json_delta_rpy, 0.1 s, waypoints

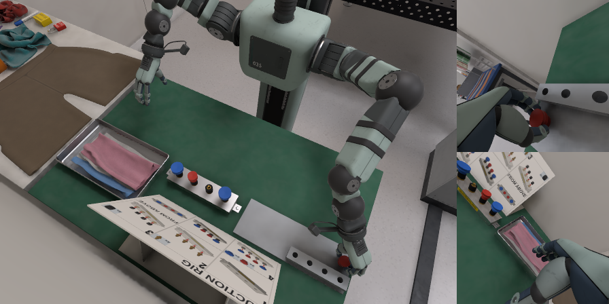R 430 -246 176, -1 0 -100, 100 1 -1, 81, tips 12 -11 103, 18 88 105, 4 90 105, -11 90 102. L 565 465 29, 0 0 -100, -52 -86 0, 23, tips 13 -21 104, 20 -56 105, 5 -57 105, -9 -34 54. Base. Camera 832 267 802, -45 -27 -85, -51 86 -1

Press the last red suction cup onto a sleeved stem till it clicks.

{"right": {"position": {"x": 0.0, "y": -0.1, "z": 0.0}, "rotation": {"roll": 0.6, "pitch": -0.3, "yaw": 0.0}, "thumb": {"thumb_x": 0.1, "thumb_y": -0.1, "thumb_z": 0.0}, "index": {"index_x": 0.1, "index_y": 1.3, "index_z": -0.8}, "middle": {"middle_x": -0.7, "middle_y": -1.0, "middle_z": 0.6}, "ring": {"ring_x": 0.1, "ring_y": -0.1, "ring_z": 0.0}}, "left": {"position": {"x": 0.0, "y": 0.2, "z": 1.0}, "rotation": {"roll": -0.3, "pitch": 0.1, "yaw": -0.1}, "grip": 0.08, "thumb": {"thumb_x": 0.9, "thumb_y": -12.7, "thumb_z": -3.2}, "index": {"index_x": -1.0, "index_y": 8.0, "index_z": -2.0}, "middle": {"middle_x": 0.0, "middle_y": 6.0, "middle_z": -2.0}, "ring": {"ring_x": 0.0, "ring_y": 0.0, "ring_z": -1.4}}, "base": {"forward": -0.1, "left": -0.3, "turn_left": 0.0}}
